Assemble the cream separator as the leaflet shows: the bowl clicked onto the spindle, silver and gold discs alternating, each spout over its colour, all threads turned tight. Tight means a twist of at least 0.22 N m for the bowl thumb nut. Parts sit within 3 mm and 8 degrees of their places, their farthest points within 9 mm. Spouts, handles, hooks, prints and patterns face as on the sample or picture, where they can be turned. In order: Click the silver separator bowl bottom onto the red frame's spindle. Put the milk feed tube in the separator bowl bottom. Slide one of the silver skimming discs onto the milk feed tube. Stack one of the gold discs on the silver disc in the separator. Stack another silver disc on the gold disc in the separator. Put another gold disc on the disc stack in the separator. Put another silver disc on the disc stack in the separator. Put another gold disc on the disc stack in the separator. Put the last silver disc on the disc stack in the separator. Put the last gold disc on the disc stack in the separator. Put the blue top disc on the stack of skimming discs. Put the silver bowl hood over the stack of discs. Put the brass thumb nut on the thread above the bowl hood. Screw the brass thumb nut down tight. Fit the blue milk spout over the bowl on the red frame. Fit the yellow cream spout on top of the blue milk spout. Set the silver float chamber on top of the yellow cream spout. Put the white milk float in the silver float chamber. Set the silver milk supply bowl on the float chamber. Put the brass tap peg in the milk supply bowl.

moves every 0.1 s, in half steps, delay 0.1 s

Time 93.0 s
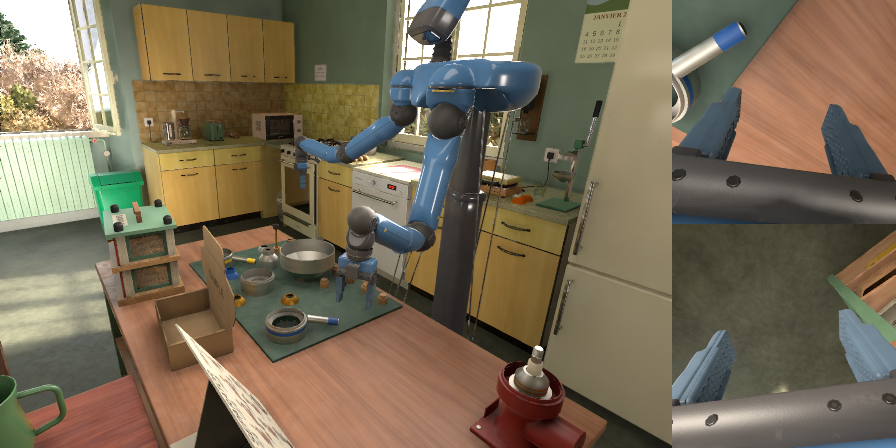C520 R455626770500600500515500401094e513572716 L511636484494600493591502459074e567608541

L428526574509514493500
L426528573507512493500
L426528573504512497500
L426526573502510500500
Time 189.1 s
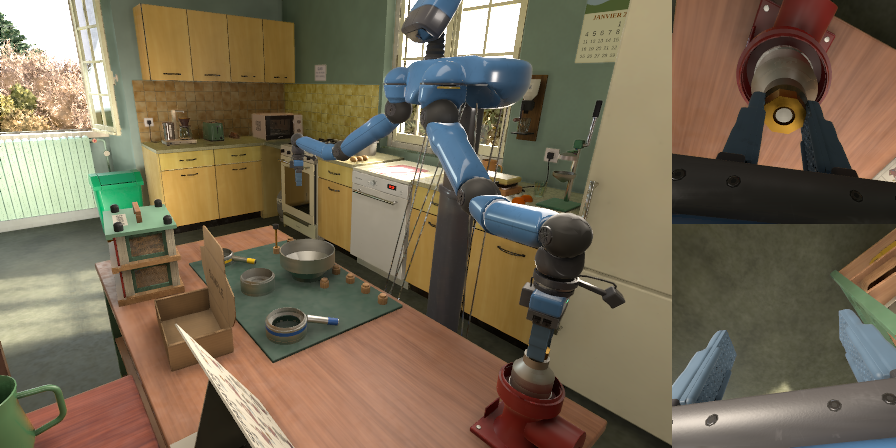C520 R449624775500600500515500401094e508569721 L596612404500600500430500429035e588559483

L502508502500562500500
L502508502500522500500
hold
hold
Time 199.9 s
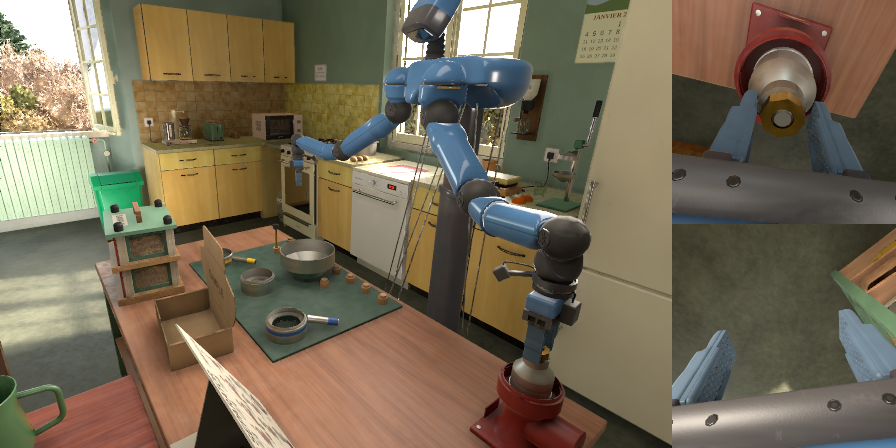C520 R450624775500600500515500401094e508569721 L596613404500600500567500574047e588560484

L500498500500400500500
L500498500500398500500
L500500500500398500500
L500500500500400500500
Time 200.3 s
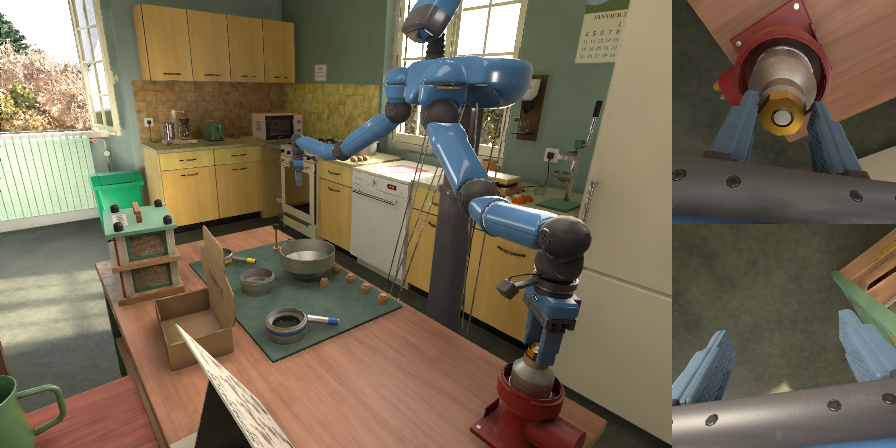C520 R450624775500600500515500401094e508569721 L596613404500600500495500600047e588560483

L500498500498398500500
L500500500498398500500
L500500500500398500500
L500500500500422500500
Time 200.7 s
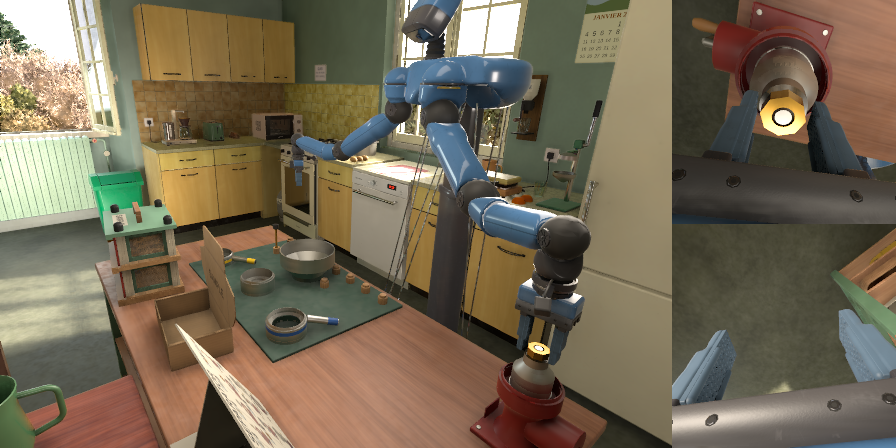C520 R450624775500600500515500401094e508569721 L596613404500600500420500559047e588560484

L500500500500464500500
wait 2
L502498500500500500460
L502498500500500500460
L500500500500500500460
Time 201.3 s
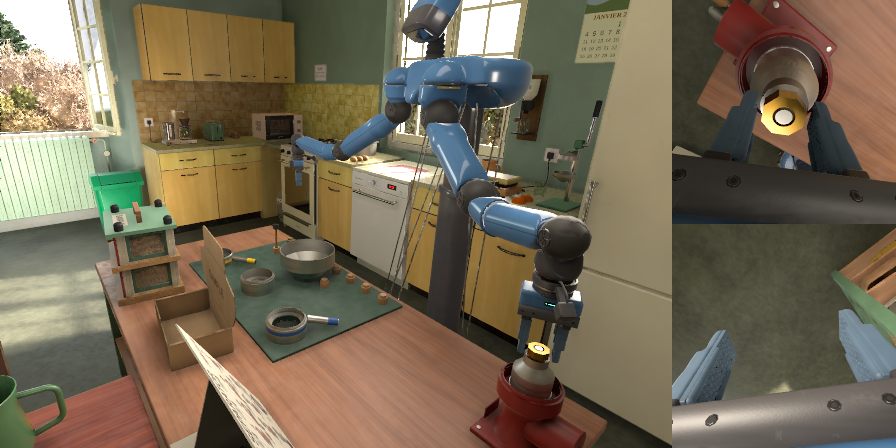C520 R450624775500600500515500401094e508569721 L596613404500600500411500546047e588560484

hold
L500500500500500500460
L500500500500500500490
L500500500500524500490
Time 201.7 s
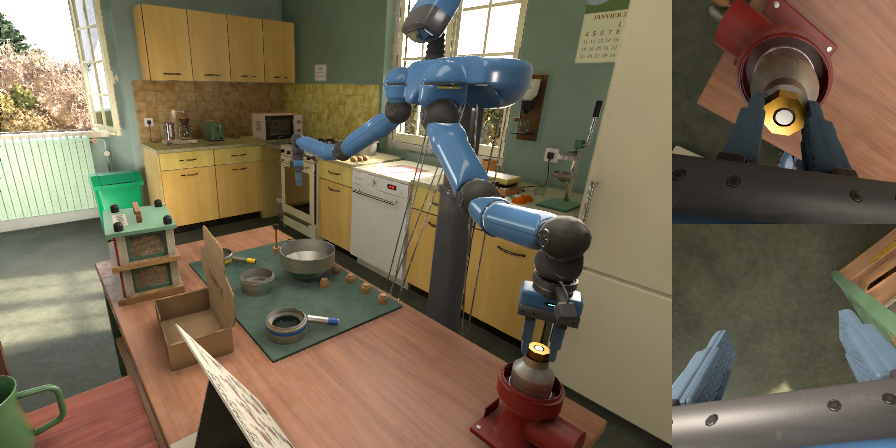C520 R450624775500600500515500401094e508569721 L596613404500600500411500546035e588560484

L500500500500566500490
L500500500500592500500
L500500500500600500500
L500498500500602500500
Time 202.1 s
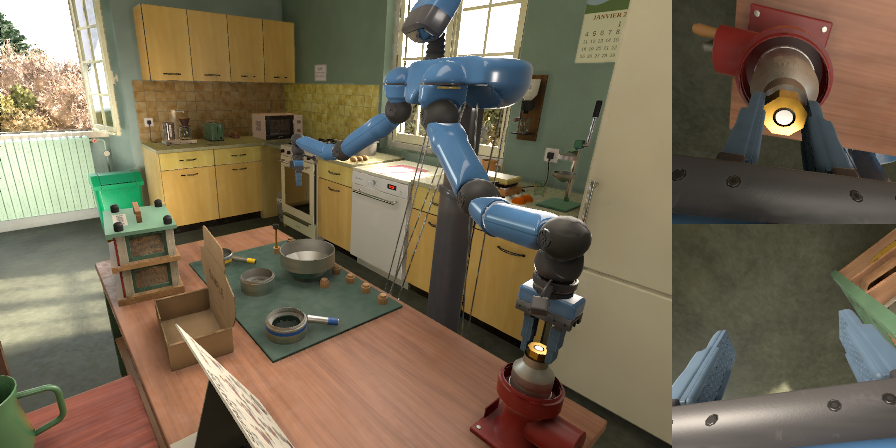C520 R450624775500600500515500401094e508569721 L596613404500600500446500584035e588560484

L500498502500602500500
L498498502500602500500
L498498502500602500500
L500498502500602500500
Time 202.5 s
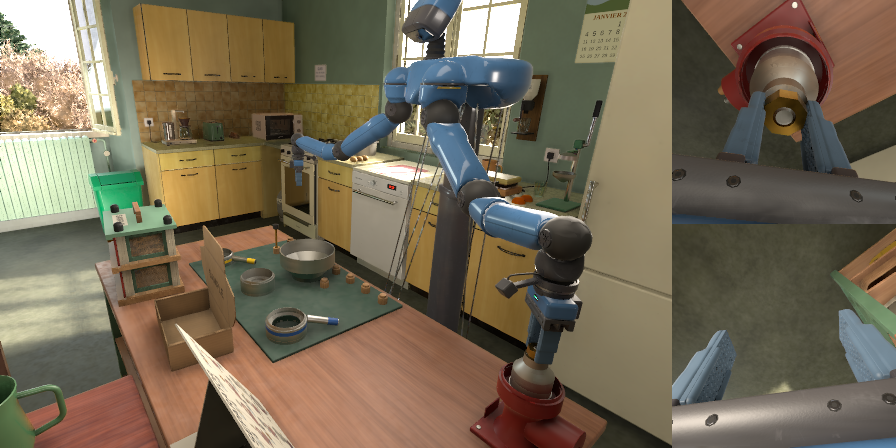C520 R450624775500600500515500401094e508569721 L596613404500600500531500595035e588560484

L499498504500602500500
L499498504500602500500
L499498504500602500500
L499498504500602500500
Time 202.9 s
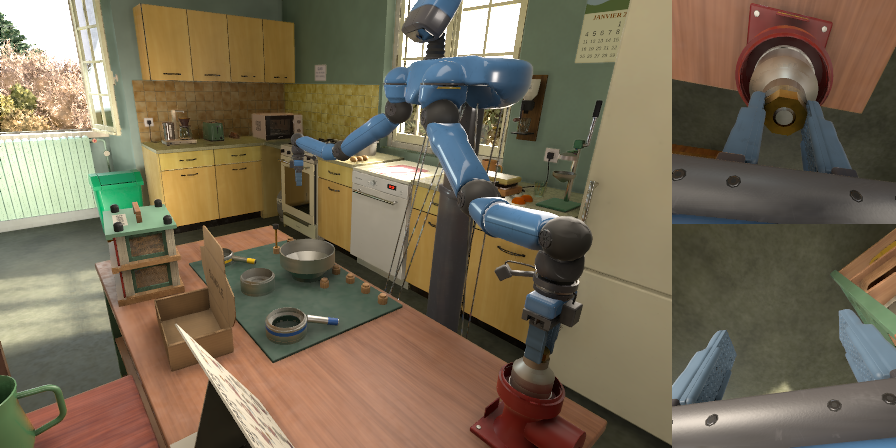C520 R450624775500600500515500401094e508569721 L596613404500600500589500546035e588560483

L499498504500602500500
L499498504500602500500
L499498504500602500500
L501498504500602500500
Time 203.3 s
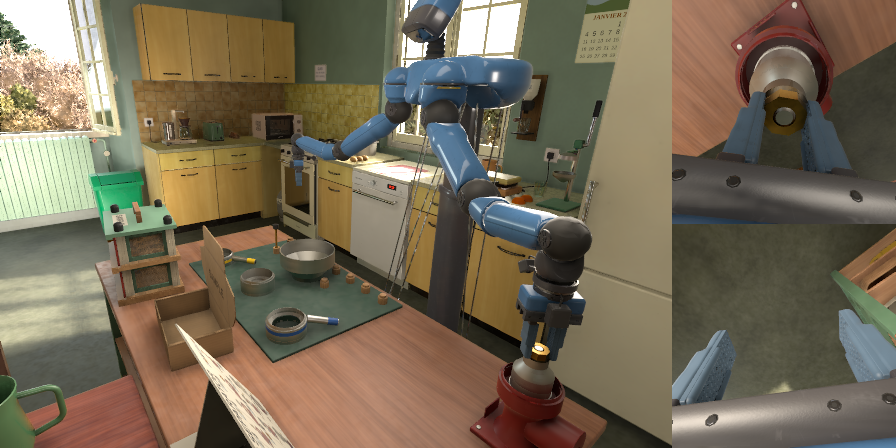C520 R450624775500600500515500401094e508569721 L595613404500600500598500478035e588559483

L501498504500602500500
L501498504500602500500
L501498504500602500500
L503498504500602500500
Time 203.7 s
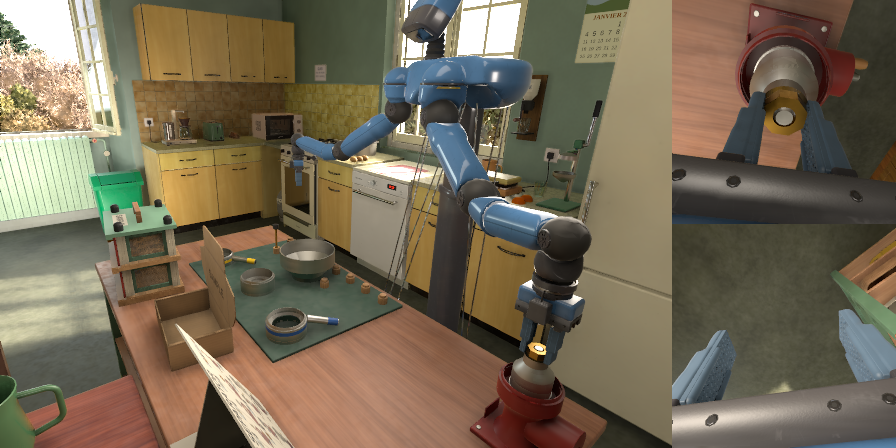C520 R449624775500600500515500401094e508569721 L595613404500600500554500416035e588559483

L503498504500602500500
L504498502500602500500
L504498502500602500500
L504498502500602500500
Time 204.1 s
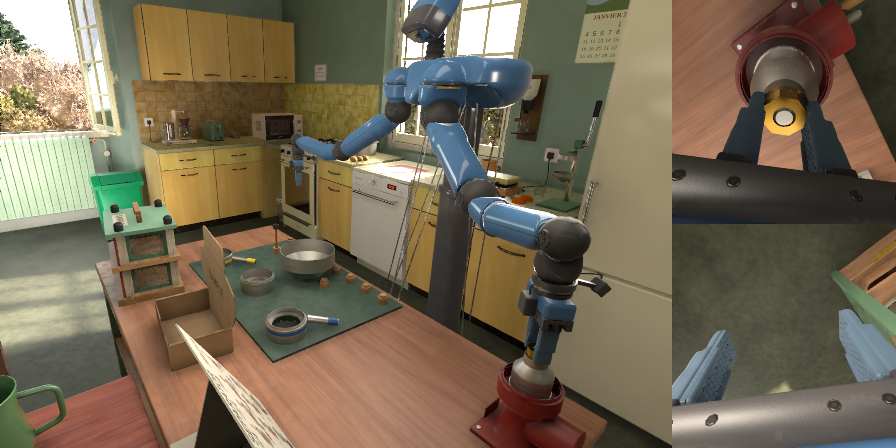C520 R449624775500600500515500401094e508569721 L595613404500600500469500405035e588560483

L504496502500602500500
L504496501500600500500
L502496500500600500500
L502496500500578500500
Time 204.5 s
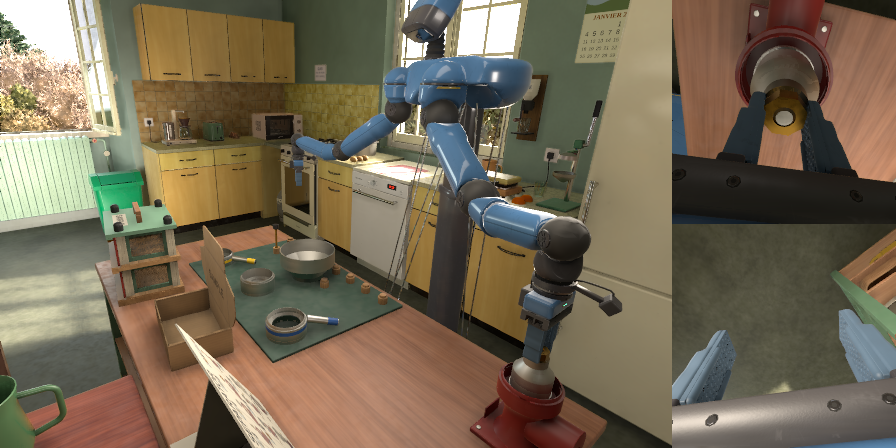C520 R449624775500600500515500401094e508569721 L595613404500600500416500446035e588560484

L502496500500538500500
hold
hold
L502496500500500500512
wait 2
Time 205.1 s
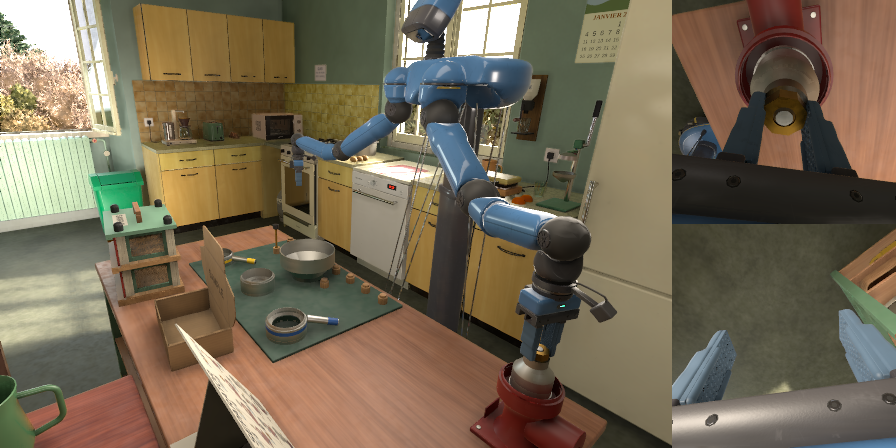C520 R449624775500600500515500401094e508569721 L595613404500600500405500470035e588560484

hold
hold
hold
L500502500500492500500
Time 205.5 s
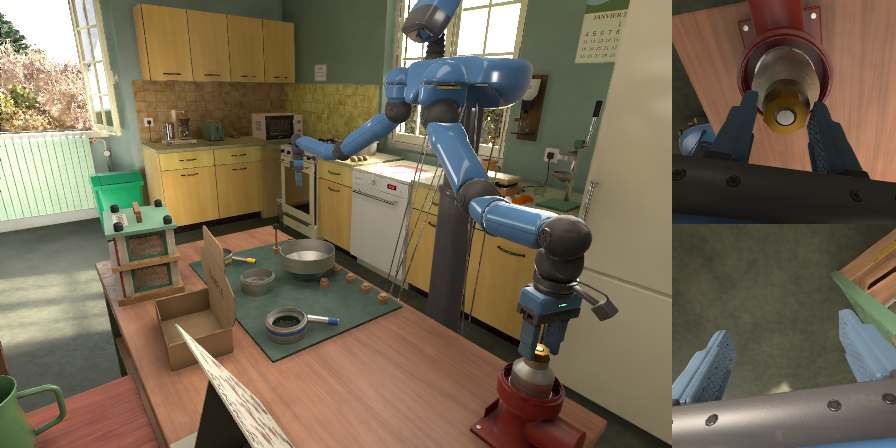C520 R450624775500600500515500401094e508569721 L596613404500600500405500470047e588560483

L500502500500456500500
L500500500500418500500
L500500500500402500500
L500500500500398500500
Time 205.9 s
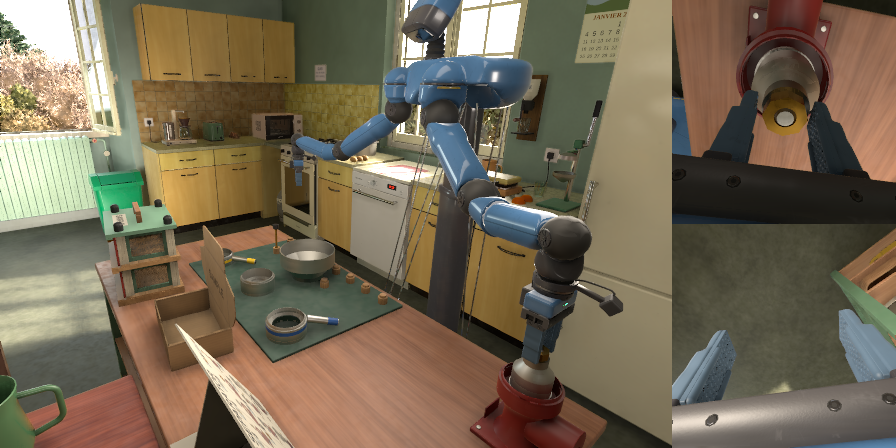C520 R450624775500600500515500401094e508569721 L596613404500600500433500426047e588560483

L500498502500398500500
L500498500500398500500
L500500500500398500500
L500500500500398500500
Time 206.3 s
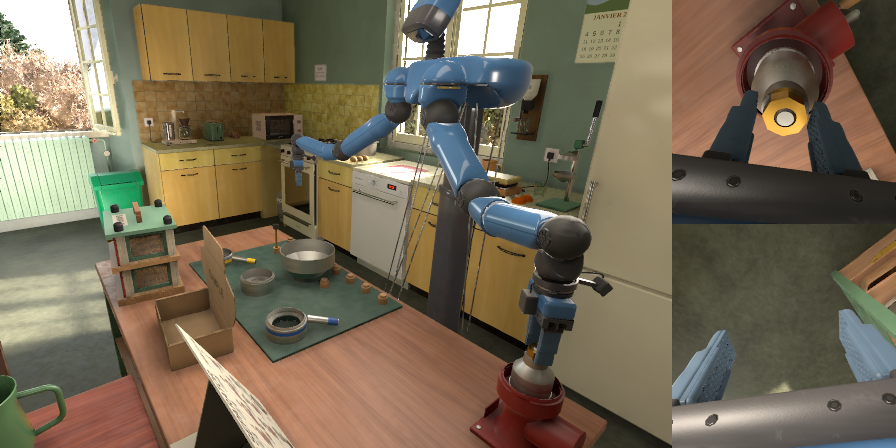C520 R450624775500600500515500401094e508569721 L596613404500600500495500400047e588560484

L500500500500398500500
L500500500500398500500
L500500500500400500500
L500500500500400500500
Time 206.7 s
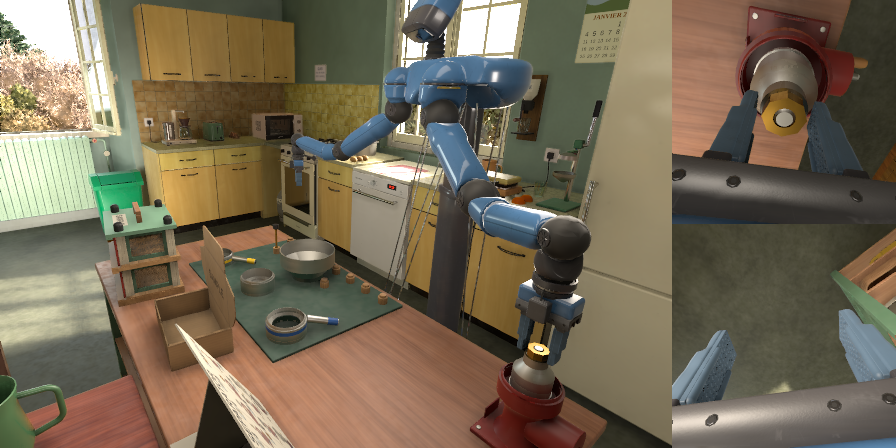C520 R450624775500600500515500401094e508569721 L596613404500600500567500426047e588560484

L500500500500398500500
L500498500500398500500
L500498500500398500500
L500500500500406502500
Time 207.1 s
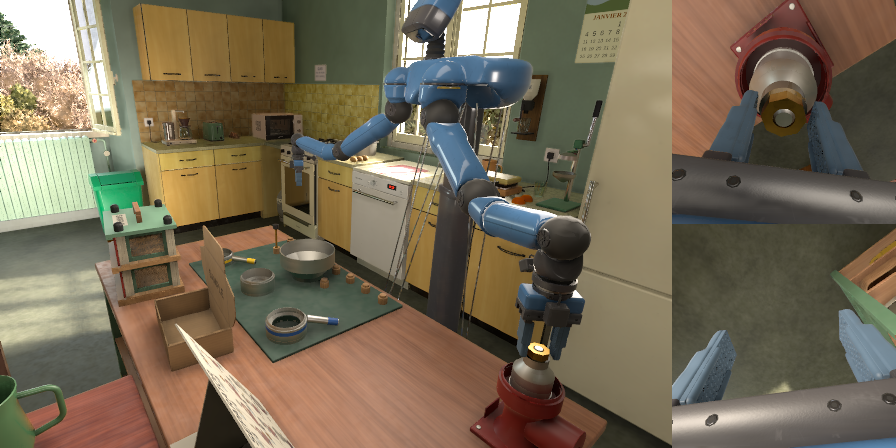C520 R450624775500600500515500401094e508569721 L596613404500600500600500505047e588560483

L502500500500442502500
L502500500500480500500
hold
L500498500500500500460
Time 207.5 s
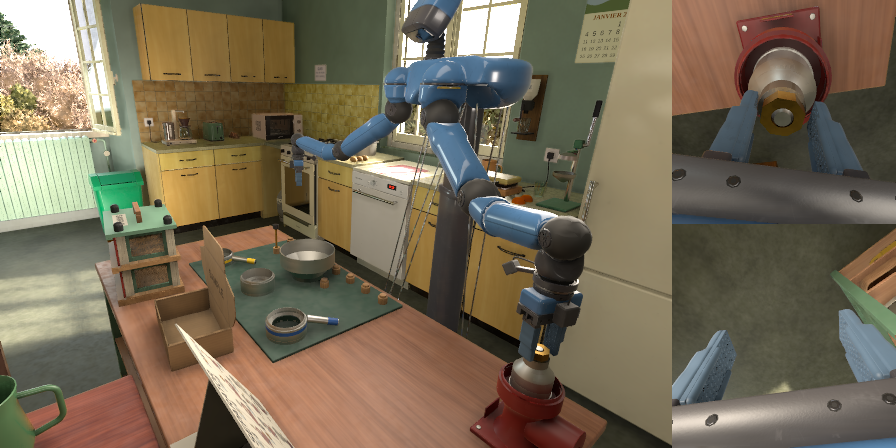C520 R450624775500600500515500401094e508569721 L596613404500600500595500531047e588560483

L500498500500500500460
L500500500500500500460
L500500500500500500460
L502500502500500500490
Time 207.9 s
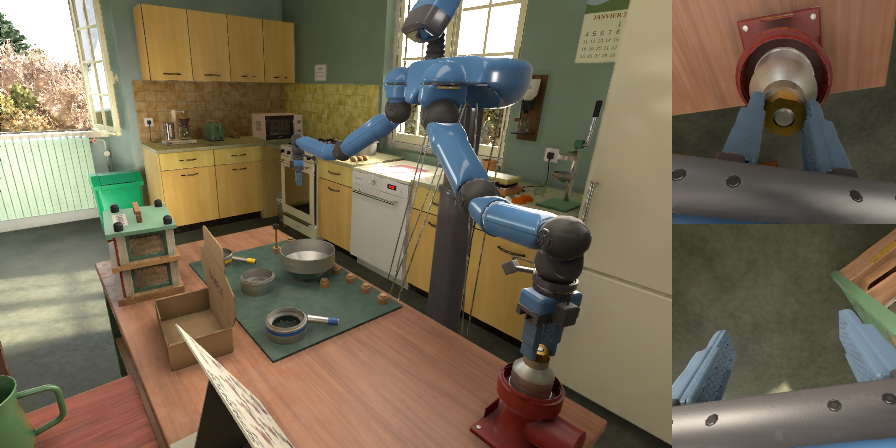C520 R450624775500600500515500401094e508569721 L595613404500600500595500531035e588560483

L502500502500500500490
L502500502500508500490
L502500502500546500500
L502500502500586500500
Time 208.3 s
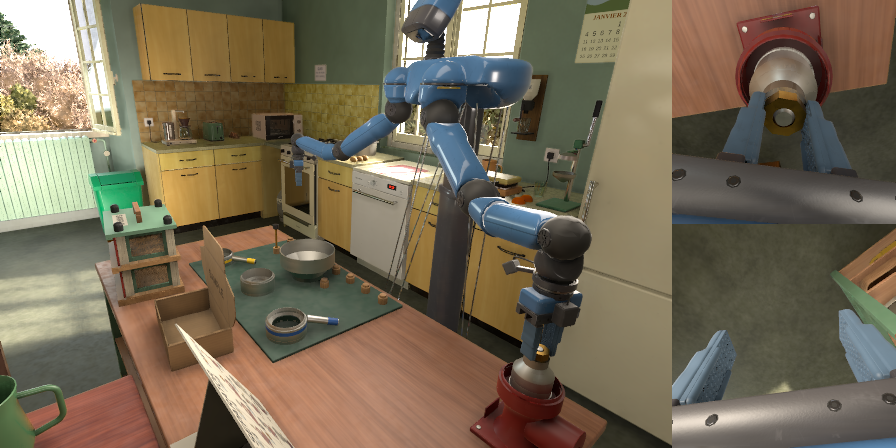C520 R450624775500600500515500401094e508569721 L596613404500600500599500516035e588560484

L500500502500604500500
L500500502500608500500
L500500502500608500500
L502500502500608500500
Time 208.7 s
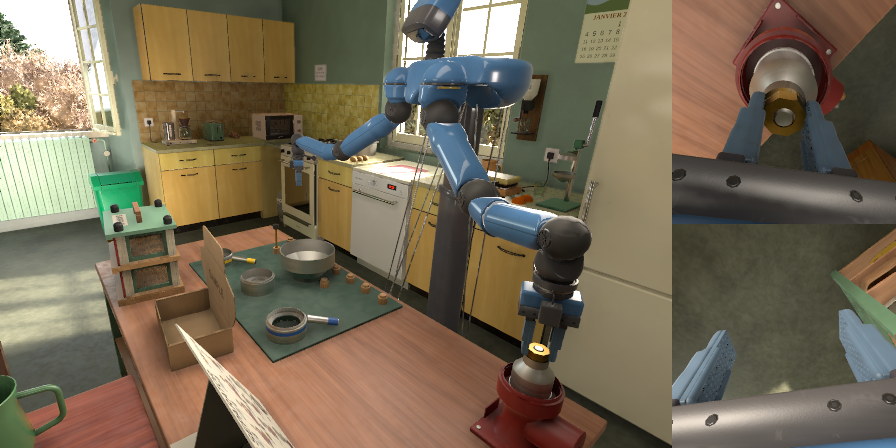C520 R450624775500600500515500401094e508569721 L596613404500600500580500440035e588560484

L502500502500608500500
L500500502500608500500
L500500502500606500500
L500498502500606500500
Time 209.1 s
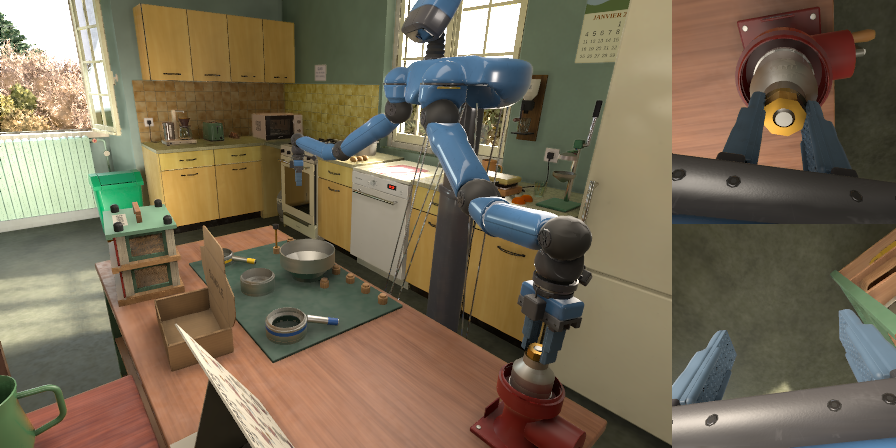C520 R450624775500600500515500401094e508569721 L596613404500600500521500402035e588560483

L500498502500608500500
L500498502500608500500
L500498502500608500500
L500498502500600500500
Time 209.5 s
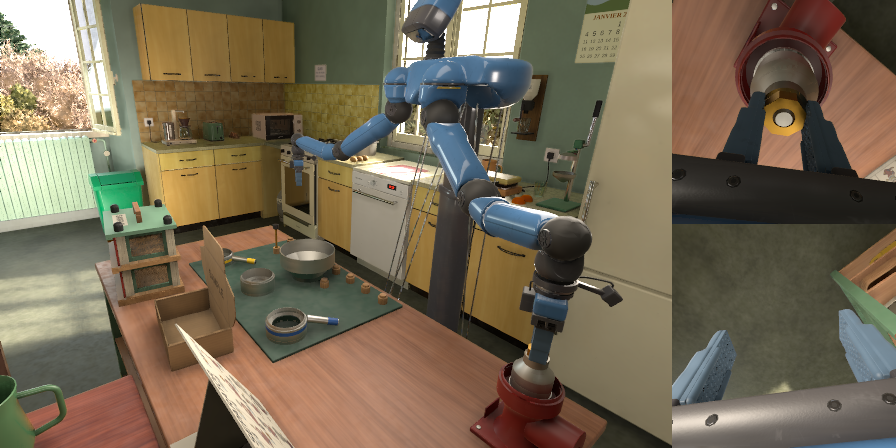C520 R450624775500600500515500401094e508569721 L596613404500600500435500424035e588560483

L500498502500562500500
L499498504500524500500
hold
hold
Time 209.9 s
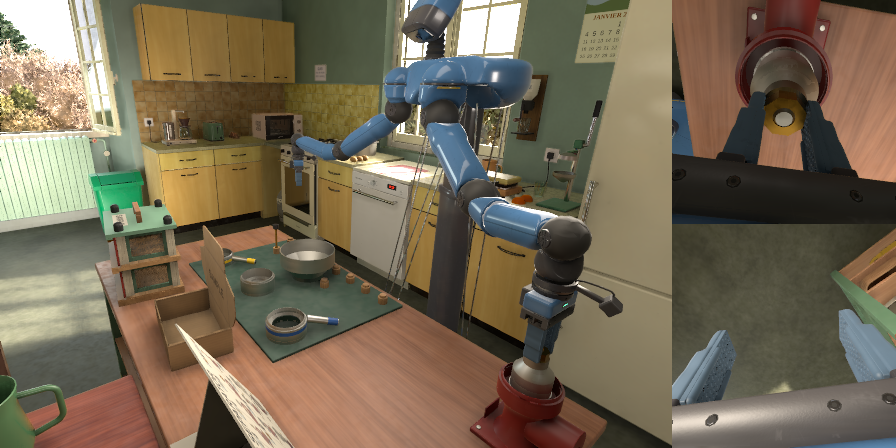C520 R450624775500600500515500401094e508569721 L596613404500600500418500443035e588560484

L502498502500506500511
hold
hold
hold
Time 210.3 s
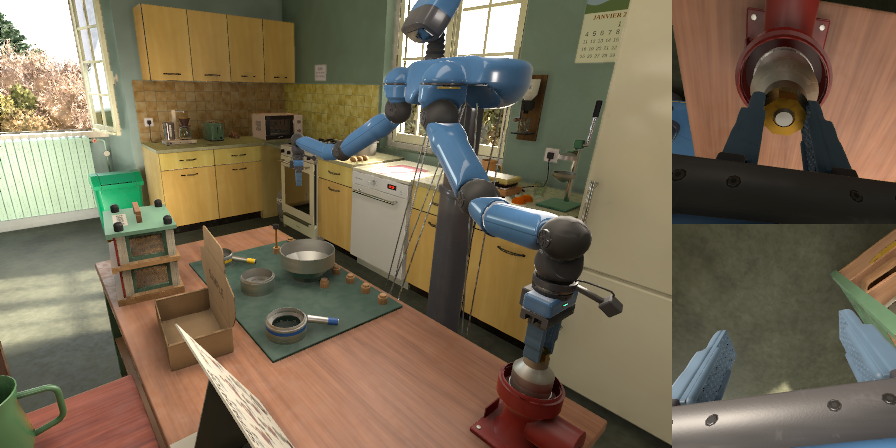C520 R450624775500600500515500401094e508569721 L596613404500600500417500444039e588560484

hold
hold
hold
hold
L498476502
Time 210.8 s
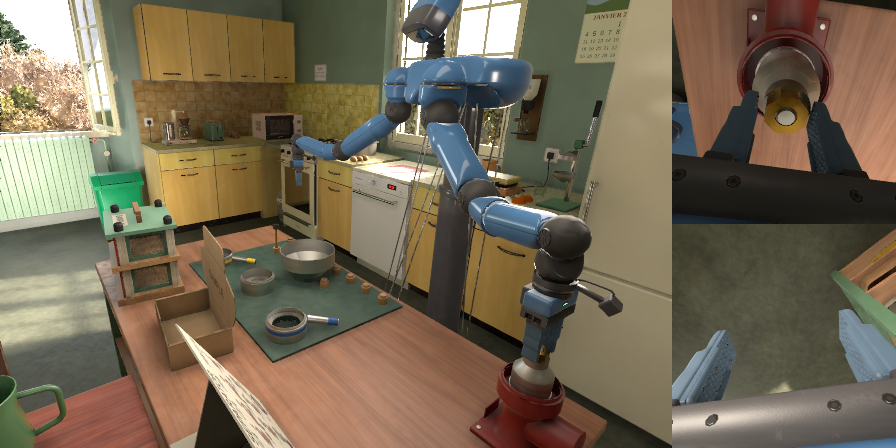C520 R450624775500600500515500401094e508569721 L596613404500600500417500445046e588560484

L491452505500498500500
L476452517500492500500
L456470531500488500478
L432494542496482499500
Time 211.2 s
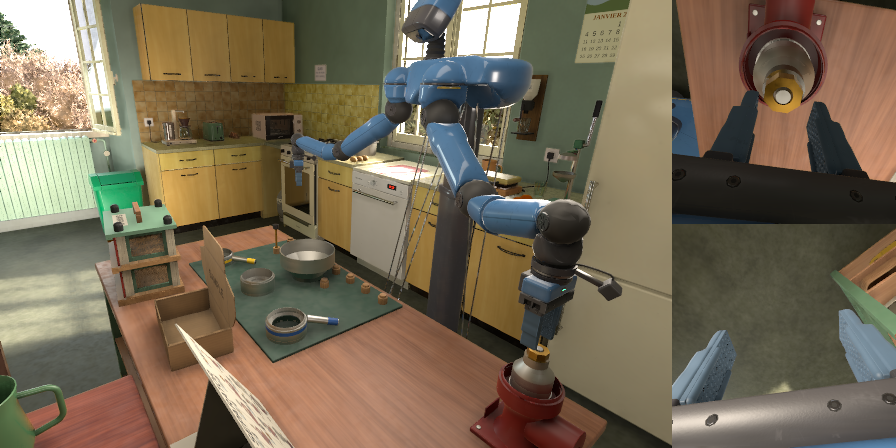C520 R450624775500600500515500401094e508569721 L593605406500600499418500443046e587561484

L417514548490476501500
L413526553488472502500
L413528553487472504500
L413528553489470505500
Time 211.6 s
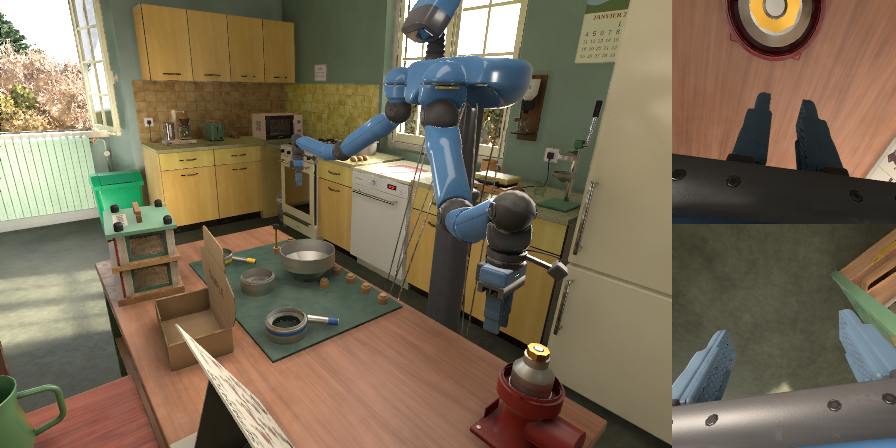C520 R449624775500600500515500401094e508569721 L574607418500600491431494428024e576581498

L415528554493468507500
L417528554497466508500
L419526552501464508500
L421526548503464508500
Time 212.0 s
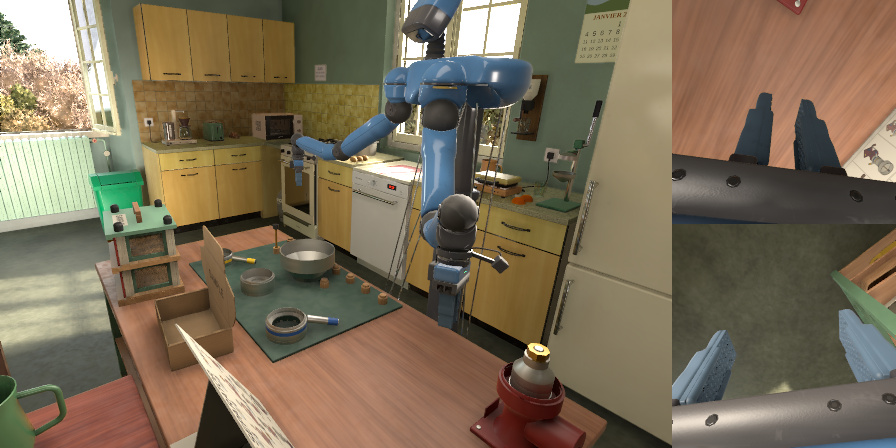C520 R450624775500600500515500401094e508569721 L554614430498599486452487413024e568590510

L425524547503464508500
L430522545505464509500
L434522544507466507500
L436522544507466507500
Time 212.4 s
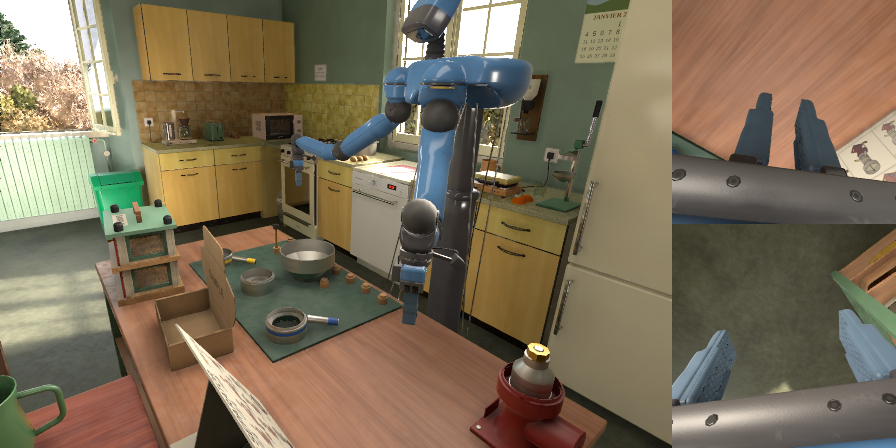C520 R449624775500600500515500401094e508569721 L540618439496599487475487404024e564593515

L436520542507464505500
L436520542510464503500
L436520542510464503500
L438520543510464503500
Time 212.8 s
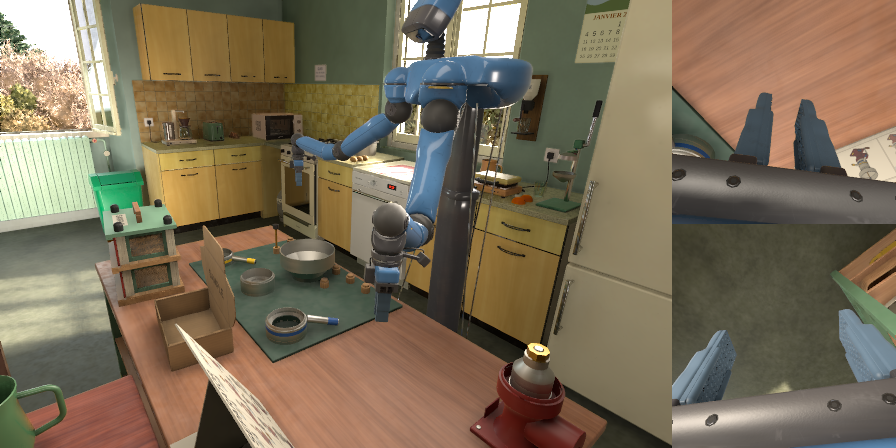C520 R450624775500600500515500401094e508569721 L523624450496600493506493400024e558595521

L438520543510466501500
L436520542510466499500
L436520544510466497500
L434522546510464497500
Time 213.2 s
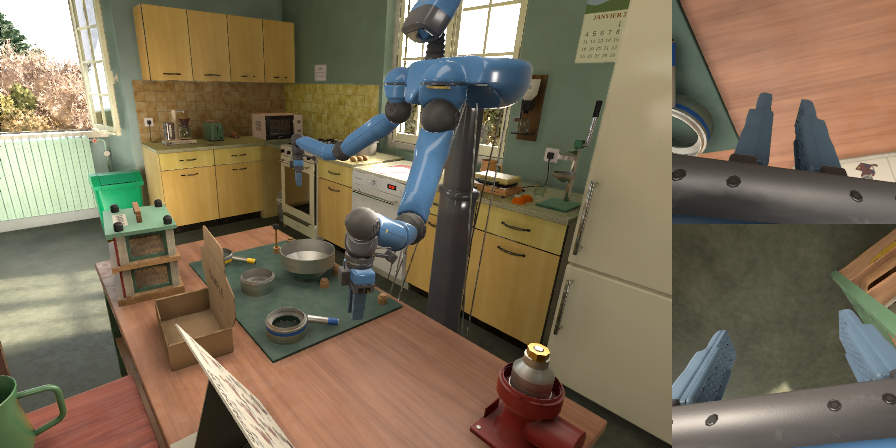C520 R450624775500600500515500401094e508569721 L511628458497600498529500404024e554595523

L429522547508464499500
L423524551504464501500
L419524552502464500500
L415526554500466500500
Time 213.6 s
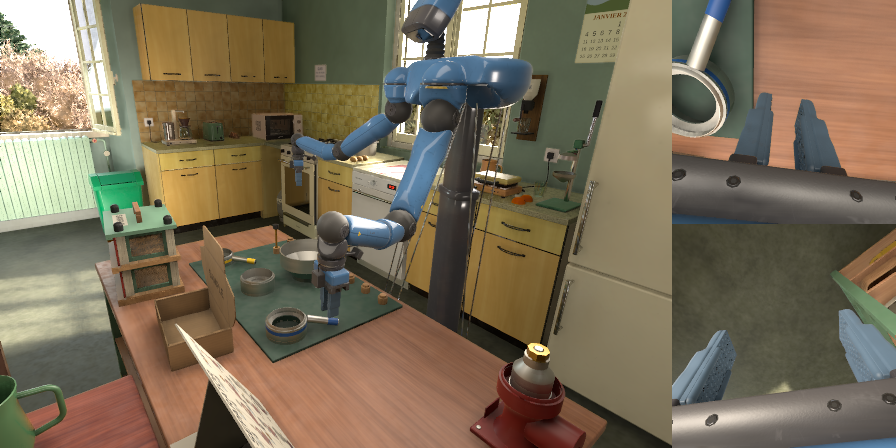C520 R450624775500600500515500401094e508569721 L493634470498600503557504418024e545593527

L414526556500466502500
L414526556502468502500
L415526554502472502500
L415526554500474502500
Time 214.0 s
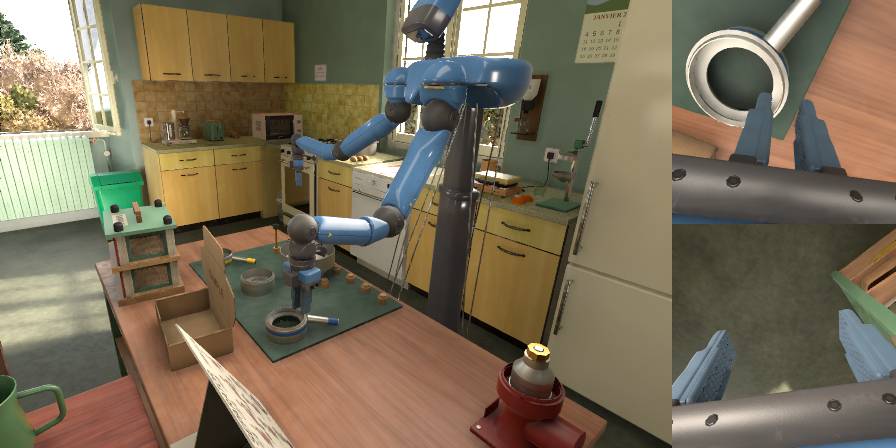C520 R450624775500600500515500401094e508569721 L473640483497600503576505435024e536590530

L419526552500476502500
L434520544500482502500
L454514530500486502500
L476506515
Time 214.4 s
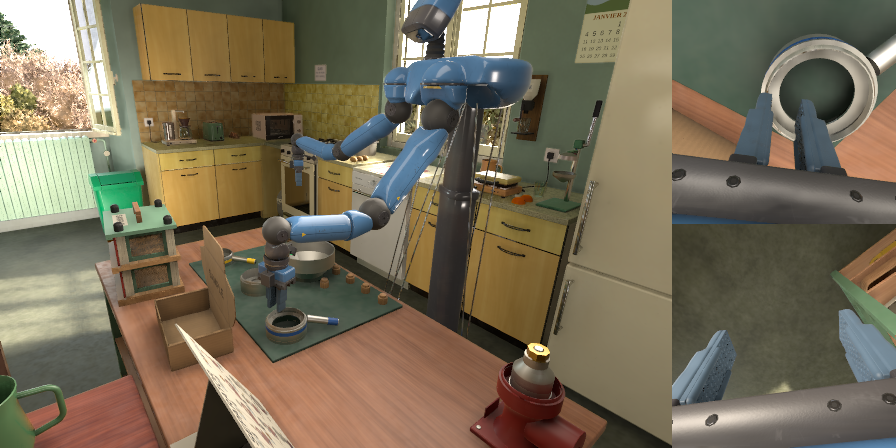C520 R449624775500600500515500401094e508569721 L458645492496600503585505447024e529586533

hold
hold
L502500498
hold
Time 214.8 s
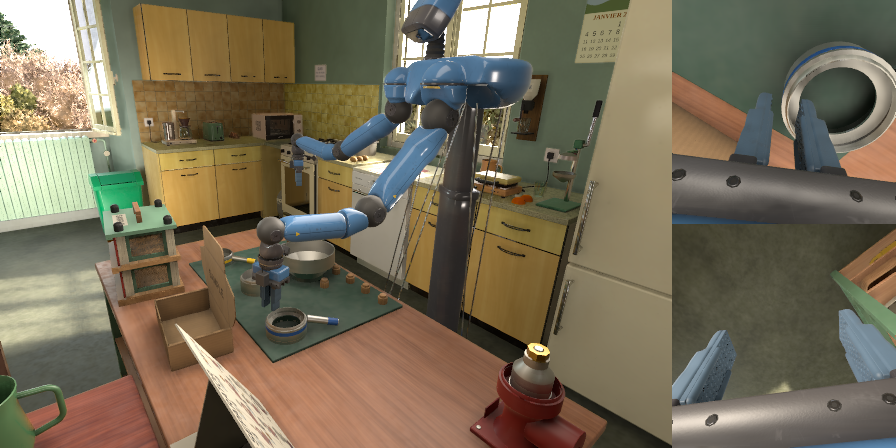C520 R450624775500600500515500401094e508569721 L455646494495600502586505450024e527585533

L500500500
L500508500
L500524498
L500532498
